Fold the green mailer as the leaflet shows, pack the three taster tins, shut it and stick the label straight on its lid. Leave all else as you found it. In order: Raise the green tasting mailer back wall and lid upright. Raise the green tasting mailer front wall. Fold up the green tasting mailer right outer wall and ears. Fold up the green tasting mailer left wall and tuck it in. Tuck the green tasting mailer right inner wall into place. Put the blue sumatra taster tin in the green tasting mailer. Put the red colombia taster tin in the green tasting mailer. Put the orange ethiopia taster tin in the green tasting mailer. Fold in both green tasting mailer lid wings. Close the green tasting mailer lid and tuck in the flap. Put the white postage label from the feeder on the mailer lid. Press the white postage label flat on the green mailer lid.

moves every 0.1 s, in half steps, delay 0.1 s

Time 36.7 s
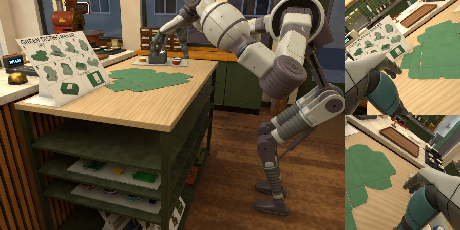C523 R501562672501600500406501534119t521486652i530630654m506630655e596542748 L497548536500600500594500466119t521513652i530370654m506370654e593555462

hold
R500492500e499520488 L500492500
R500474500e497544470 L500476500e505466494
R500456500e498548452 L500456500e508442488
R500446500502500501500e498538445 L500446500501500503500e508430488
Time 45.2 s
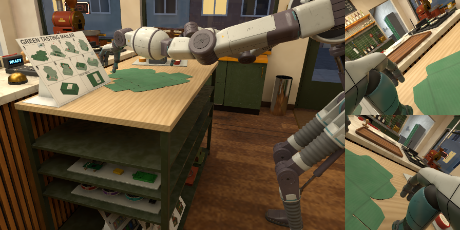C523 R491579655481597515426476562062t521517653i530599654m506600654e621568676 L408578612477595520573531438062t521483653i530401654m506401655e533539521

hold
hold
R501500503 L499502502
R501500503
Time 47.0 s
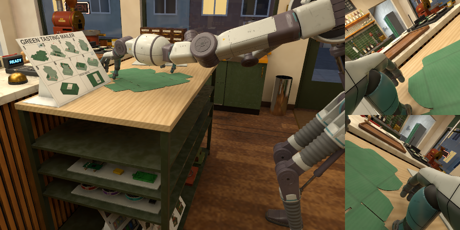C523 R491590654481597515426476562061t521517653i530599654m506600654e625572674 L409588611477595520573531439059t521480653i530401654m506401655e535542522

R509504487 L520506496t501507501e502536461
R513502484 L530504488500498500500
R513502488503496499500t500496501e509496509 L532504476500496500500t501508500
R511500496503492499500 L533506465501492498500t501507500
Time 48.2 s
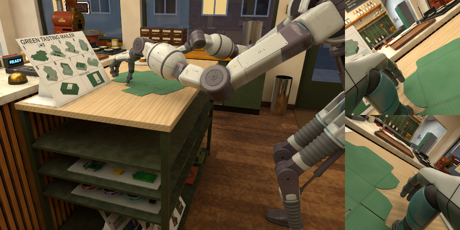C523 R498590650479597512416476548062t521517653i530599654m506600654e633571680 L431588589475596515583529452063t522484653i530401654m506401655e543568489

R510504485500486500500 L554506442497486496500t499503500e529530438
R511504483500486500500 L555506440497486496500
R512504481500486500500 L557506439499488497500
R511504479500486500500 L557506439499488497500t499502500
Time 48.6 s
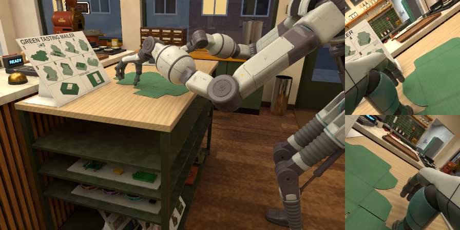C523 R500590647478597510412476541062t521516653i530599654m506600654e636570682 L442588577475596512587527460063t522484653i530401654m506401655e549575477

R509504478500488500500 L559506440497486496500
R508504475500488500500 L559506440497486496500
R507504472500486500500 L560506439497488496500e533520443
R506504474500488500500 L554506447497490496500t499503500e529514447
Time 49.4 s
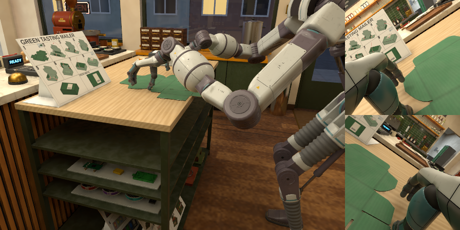C523 R503590639477597507407476527063t520516653i530599654m506600654e638569683 L461588558477597508593525473062t521483653i530401654m506401655e561583458

hold
Rt502499501 Lt499503500
hold
L498504499 B499500500
R495504502t503499500 L495504502 B498500500
R490504502 L490504502 B496499500
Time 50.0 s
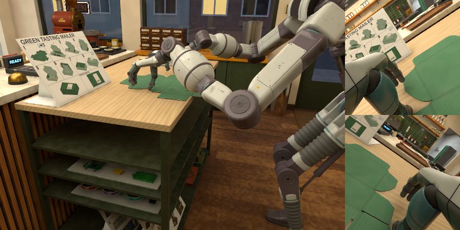C523 R503590639477597507407476527063t521516653i530599654m506600654e638569683 L461589558477597507593524473062t521483653i530401654m506401655e561583458

R486504502 L487504503 B493499500
R483504503t503500500 L483504503 B491500500
R480504504 L480504504 B490500500
R477502502t502500501e484498496 L479504503 B489500500
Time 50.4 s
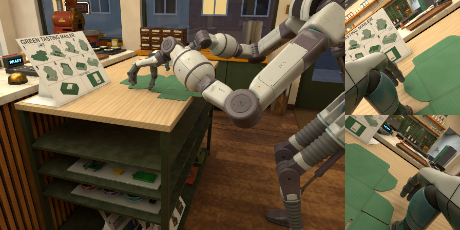C523 R503590639477597507407476527063t522516653i530599654m506600654e639569682 L461589558477597507593524472062t521483653i530401654m506401655e563582459

R471502503t502500501e482496495 L473504504 B487499500
R470502505 L472504506 B486499499
R469504504 L470504505499500502500t499502500 B485499499
R468504506t501501500 L470504507 B484500499
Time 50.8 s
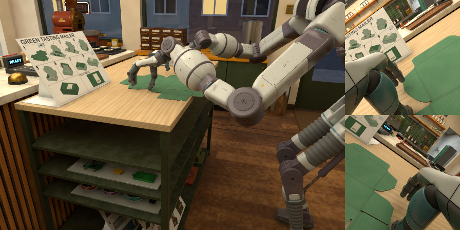C523 R503590639477597507407476527063t522516654i530599654m506600654e640568680 L461589558478597507593524473063t521484653i530401654m506401655e565581461

R465504507 L466504505 B483499500
R465504507t500501500 L466504505 B483499500
R465504507499500502500 L465504507t501502500 B483499500
R464504509 L466504510t500502500 B483500500
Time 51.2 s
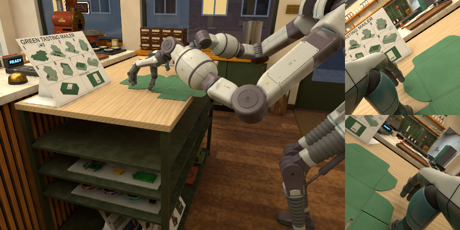C523 R503590638477597507407476527062t523517654i530599654m506600654e642568676 L461589557477597507593524472062t521483653i530401654m506401655e569579463

R462502508t499500500 L465504507 B483499500
R465502507t499500500 L466504505 B483499500
R468504506 L468504506 B483499499
R470502507t499499500 L471504508 B484500499
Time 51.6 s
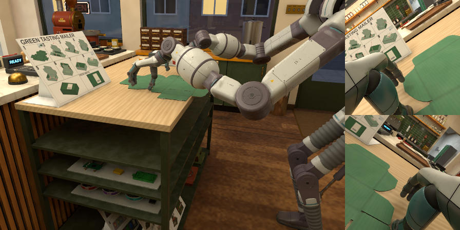C523 R503590638477597507407476527062t522517654i530599654m506600654e644568672 L461589557477597507593524472062t522484653i530401654m506401655e573577465

R470502505e480492495 L472504506 B486500499
R472502506 L475504505 B487499500
R477502506 L476504503 B489499500
R481504506t499498499 L480504504e490490506 B490499500
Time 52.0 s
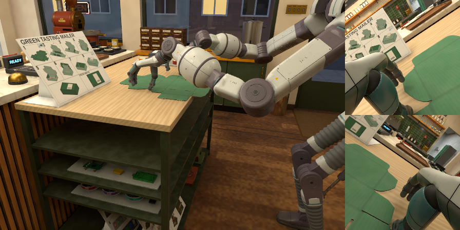C523 R503590638477597507407476528061t522517653i530599654m506600654e645566669 L461588557477597507593524472062t522483653i530401654m506401655e576575467

R483504503 L482504504e491490504 B492500500
R486502502 L486504502t500502501 B493500500
R490502502 L490504502 B495500500
R495502502 Lt499502501
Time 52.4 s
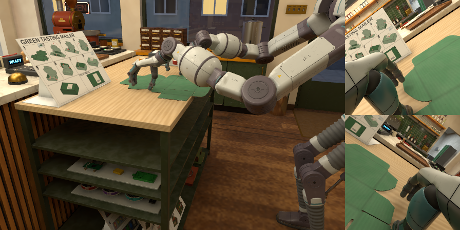C523 R503590638477597507407476528062t520517653i530599654m506600654e646566667 L461588557477597507593524472062t522483653i530401654m506401655e577573468

Rt501499501
L498506499
Lt500503500
hold
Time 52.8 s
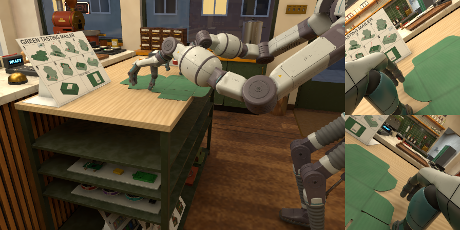C523 R503590638477597507407476528063t521516653i530599654m506600654e647566666 L462588557477597507593524472062t521483654i530401654m506401655e578572468

Lt500503499
L498506499
hold
Rt501500500
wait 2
R498500499t502500500e499508493 L500502500500500500500
Re499530475
Re499550457
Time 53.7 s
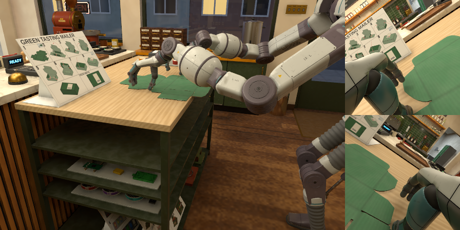C523 R503590638477597507407476527063t521516653i530599654m506600654e647566666 L462588557477597507593524472062t521483653i530401654m506401655e578572468

R500502500t500501500e500558446
R501502503t499500500e498556441
Re496554437 Lt500502501
Rt499500500e493552434
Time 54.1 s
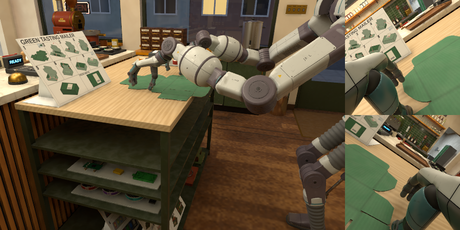C523 R503589638477597506407476527062t522517653i530599654m506600654e647577656 L462588557477597507593524472063t521484653i530401654m506401655e578572468

Re490550430 L498502499
R500502500e490540439
Re494522463
hold
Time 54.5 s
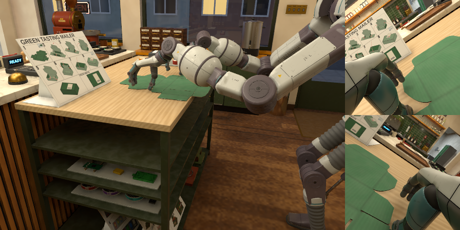C523 R503590638476597506407476527062t521517653i530599654m506600654e645587643 L461588557477597507593524472063t521484654i530401654m506401655e578572468

hold
hold
R511504496 L511504496
R523504494 L523506494
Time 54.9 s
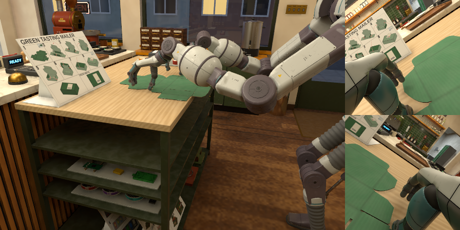C523 R503589638477597507407476527062t521517653i530599654m506600654e645587642 L461588557477597507593524472063t521484654i530401654m506401655e578572468

R538504490 L537504489t499502499
R544504489t500497500 L543504490
R539504489t500496500 L536504491
R527504491 L525504495
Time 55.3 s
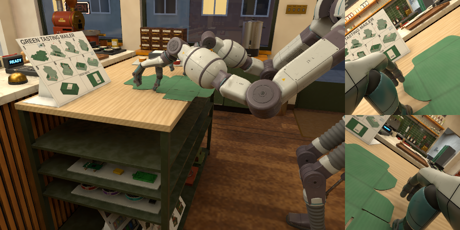C523 R511590636476597507407475527059t522520653i530599654m506600654e650590643 L469589555477597507593524472061t521483653i530401654m506401655e581575464

Rt500495500 L513502497
R503504499
Rt500495500 Lt501503501
hold
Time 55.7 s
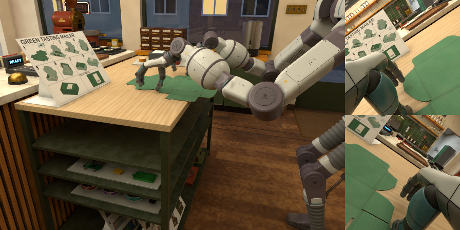C523 R513590635476597507407475527061t522518653i530599654m506600654e653591643 L471589555477597507593524472062t521483653i530401654m506401655e582577462

Lt501503501
R500486496503494499500t499495501 L490490493504500496500
R498456490505484498500 L472464479513498487500
R504444475509474500500t500498500 L460454473522502482500t500501500
R517462457511468501500t500503500 L461470480529508483500t500498499
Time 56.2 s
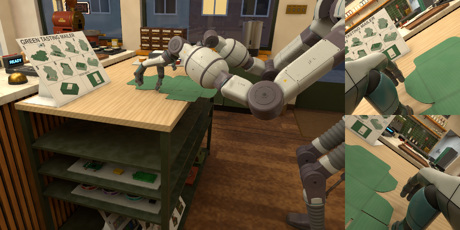C523 R513586635477597508406476523066t521513654i530599654m506600654e652590645 L469586554481598511594521473064t521485654i530401654m506401655e581575462

R532492442513464502500 L468498488530510486500
R537500440511464501500 L467502495531512487500t500498500
R538504438511464501500 L466502496531512487500
R535502439511464501500t500501500 L465504494531512487500
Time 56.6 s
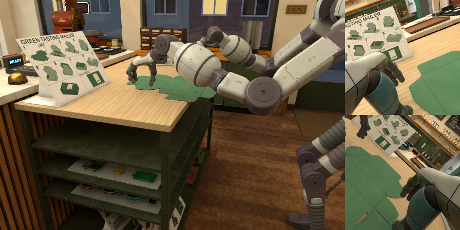C523 R518582625474596510404474498063t521516654i530599654m506600654e655588650 L462582552493595531594516471062t522484653i530401654m506401655e578572462

R536504438511464501500 L467508495531512487500
R536502438509464500500 L467506495533512488500
R536502438509464500500 L468504497531510487500
R536502438511464501500 L466504496531510487500
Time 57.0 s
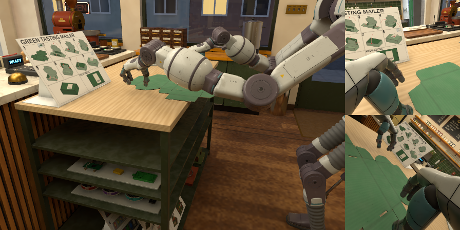C523 R525582612470595511408474472062t521516654i530599654m506600654e659587654 L456583552506586551593514465062t522483653i530401654m506401655e576569465

R538504438511464501500 L466506496530512488500
R539504437512464499500 L466508496530512488500
R536502438510464498500 L468508497530510486500
R536502438509464500500 L468506497530510486500
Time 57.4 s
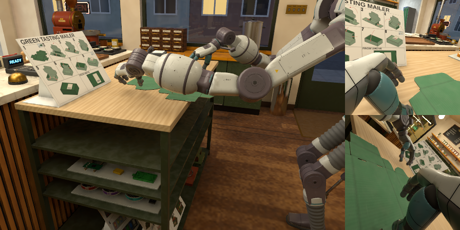C523 R533582600466593512418477448062t521516654i530599654m506600654e661585657 L450583551518572567591514460062t522483653i530401654m506401655e571563473

R535504439509464500500 L475512501523508489500
R538502438511464501500 L489528508
R538500438512464499500 L502536510501502498500
R539502437512464499500 L503524504
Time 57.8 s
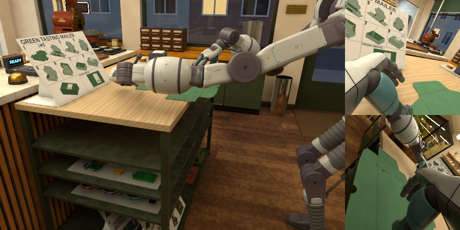C523 R540583587463592510434481428062t521516654i530599654m506600654e661583659 L446585553528558577589514457062t522483653i530401654m506401655e564551483

R537502436512464499500
R537502436512464499500
R537502436511464501500
R536502438511464501500
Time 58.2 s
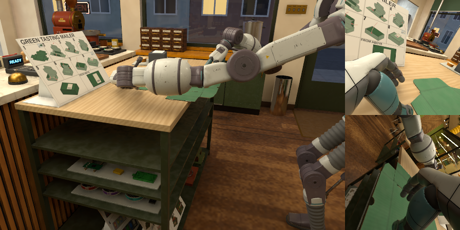C523 R548583574460591509454489412062t521516654i530599654m506600654e657580660 L446588553528558576589514457062t522483653i530401654m506401655e564550484

R530514450509470500500
R516540472
R505556491
R499548502
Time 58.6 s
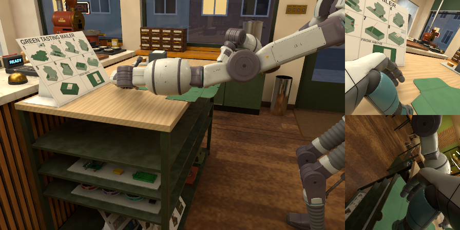C523 R553586564458590507472494404062t521516654i530599654m506600654e655580659 L446588553528558576589514457062t522483653i530401654m506401655e564550484

R499532502
R499528502
R498524499 L504500513
R498514499 L515500541
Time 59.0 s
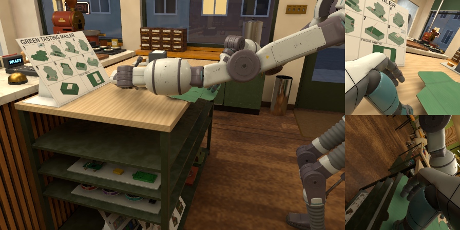C523 R553594565458591506472494404062t520517653i530599654m506600654e658582658 L446588553528558576589514457062t522483653i530401654m506401655e564550484

R500504500t501500499 L525500566
L531500576
Rt502500499 L525500562502500501500
Rt502500500 L514502534
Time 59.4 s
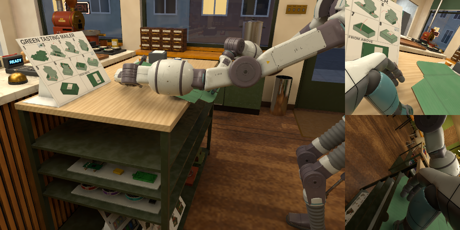C523 R553596565458591506472494404062t521517653i530599654m506600654e659583658 L450588564528559576589513457062t522483653i530401654m506401655e567557487

hold
Rt501499501
hold
Rt501500501 L500500500
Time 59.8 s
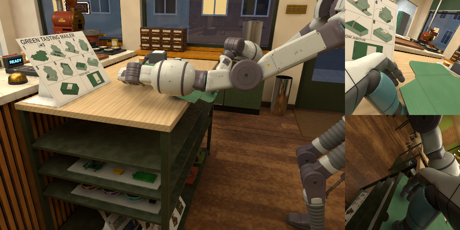C523 R553596565458591506472494404062t521517653i530599654m506600654e659583658 L452588568528558576589514457062t522483653i530401654m506401655e569560488

hold
hold
R499500497 L498498499
hold
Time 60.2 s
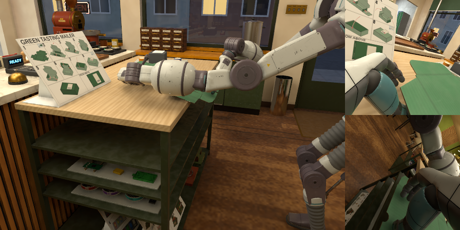C523 R553596565458591506472494404062t522517654i530599654m506600654e659583658 L452588568528558576589514457062t522483653i530401654m506401655e569560488

hold
hold
R497484501
R492466503
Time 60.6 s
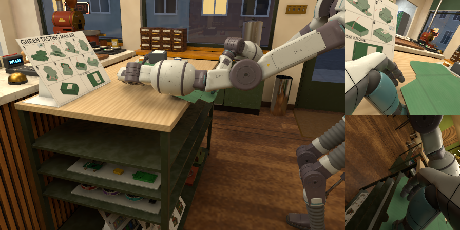C523 R553596564458591506472494404062t522516654i530599654m506600654e658583658 L452588568528558576589514457062t522483653i530401654m506401655e569559488

R485450504503500513500t500500499
R477450506505502525500
R459464511507502530500t499500500
R440484517506502528500
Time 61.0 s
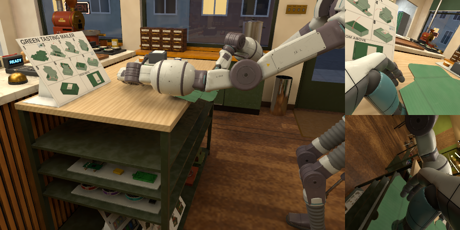C523 R550588565451587508472493404062t522517653i530599654m506600654e656581659 L451588568528558576589514457062t521483653i530401654m506401655e569559488

R428498518506502528500
R427502517506502528500
R429502516506502528500
R434502516505502525500
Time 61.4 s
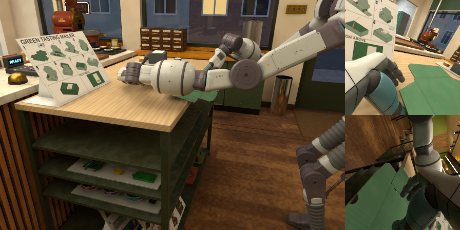C523 R536585569436576512472492404062t521516654i530599654m506600654e655581657 L451588568528558576589514457062t521483653i530401654m506401655e569559488

R459518511503502517500
R484534505
R499546502501500503500
R500542500 L504498502
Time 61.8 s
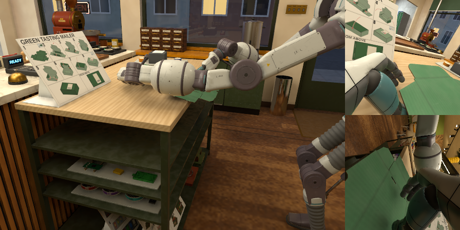C523 R526588571428568515472491405062t521516654i530599654m506600654e655583655 L451588568528558576589514457062t521483653i530401654m506401655e569559488

R501530498 L512490513501504494500
R500518500t503500500 L521482524504508488500
Rt505501500 L525474535505512485500
Ri502501501 L528478537504512484500
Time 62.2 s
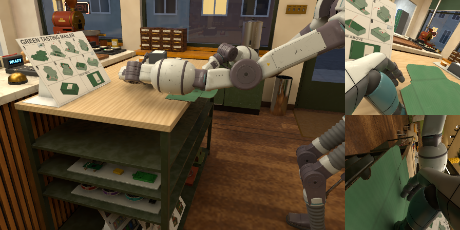C523 R527592571427567515472491404063t518516653i528598654m506600654e657585655 L454586570532556576588512455062t520483653i530401654m506401655e568559489

Rt506501500 L534478535502510487500e501502503
Rt507501500i503502501 L544486533502508492500t503501500e511526492
L548490533502508492500t504502500
Rt507502500i503504500 L547490531502508492500t505502500
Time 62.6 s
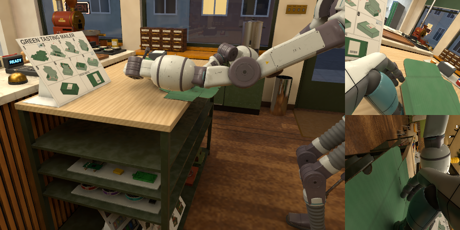C523 R527592571427566515472491405062t519516653i529597655m506600654e657585655 L461581577542551575585505448061t519482653i530401654m506401655e568559490

L548492520500506496500t505502500
Rt507503501 L552496504499504497500t505502500
Ri502504500 L551496492499504497500t504502500
Rt507502501i502504500 L551496488499504497500
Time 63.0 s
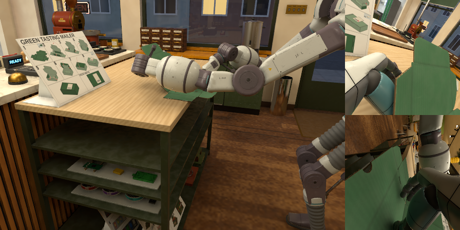C523 R527592571427566516471491405062t520516653i530598654m506600654e657585655 L472580580547550573583503444061t522483653i530401654m506401655e573566487

L560500488500506496500
Rt508502500 L569504483498508495500t501503500
Ri502504501 L568504481495508497500t500503500
L562502480490508497500t499503500
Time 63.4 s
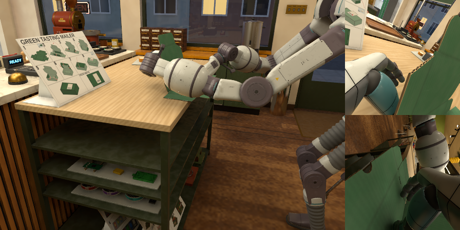C523 R527592571427566516471491405062t520517653i530599654m506600654e657585655 L484579578551550570581500441061t524482653i530401654m506401655e579576480

Rt508502501 L554504478490502502500
L552504477493494505500t498504500
Rt509502500 L550510476493488510500
Rt509502500 L547512479494484512500t498504500
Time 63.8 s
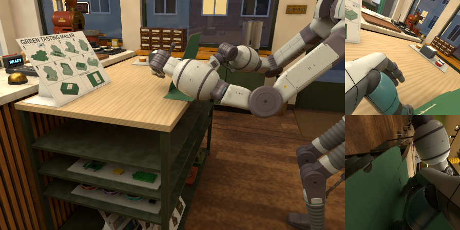C523 R527592571427566515472491404062t520517653i530599655m506600654e657585655 L496580573551555566580498440061t523482653i530401654m506401655e586583471

L529510488495488509500
Lt499505500
L497504501t499506501
Rt509502500
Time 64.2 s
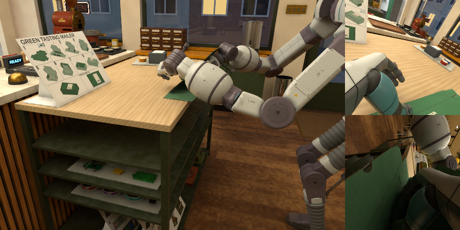C523 R527592571427566515472491404062t521516653i530599655m506600654e657585655 L502581570541561568585501447060t521481653i530401654m506401655e594589464

Lt499506501
Rt510503501 Lt499507500
Ri501504500
hold
Ri501503500
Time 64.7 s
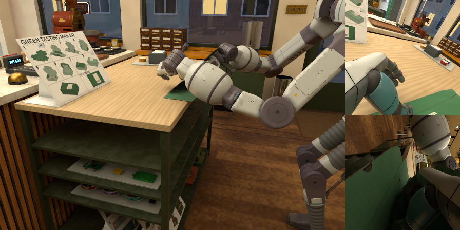C523 R527592571427566516472491404062t521517653i530600655m506600654e657585655 L502581570542560568585501447061t522482653i530401654m506401655e594588464

Lt499508500
hold
Rt511502500i501502500 L495502502500502500500
L478500504499506497500t498508500
Ri500501499 L455496509499510493500
